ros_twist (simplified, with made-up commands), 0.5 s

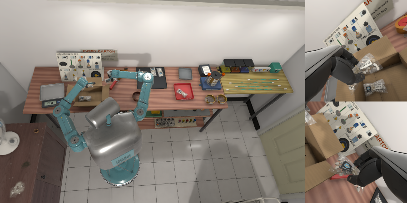R 570 -230 212, 0 0 -100, 100 -3 0, 20, tips 16 26 124, 22 61 125, 4 61 126. L 598 0 223, 0 0 -100, -99 14 0, 19, tips 15 -26 124, 21 -60 125, 4 -60 125. Base. Camera -485 104 1734, 38 -32 -87, -50 -86 10

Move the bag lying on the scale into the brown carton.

right_twist: {linear: {x: 0.000, y: 0.000, z: 0.000}, angular: {x: 0.00, y: 0.00, z: 0.00}}
right_gripper: {position: 0.005}
right_thumb: {thumb_x: 0.000, thumb_y: 0.000, thumb_z: 0.000}
right_index: {index_x: 0.000, index_y: 0.000, index_z: 0.000}
right_middle: {middle_x: 0.000, middle_y: 0.000, middle_z: 0.000}
left_twist: {linear: {x: 0.000, y: 0.000, z: 0.000}, angular: {x: 0.00, y: 0.00, z: 0.00}}
left_gripper: {position: 0.004}
left_thumb: {thumb_x: 0.000, thumb_y: 0.000, thumb_z: 0.000}
left_index: {index_x: 0.000, index_y: 0.000, index_z: 0.000}
left_middle: {middle_x: 0.000, middle_y: 0.000, middle_z: 0.000}
cmd_vel: {linear: {x: -0.069, y: -0.036}, angular: {z: -0.082}}
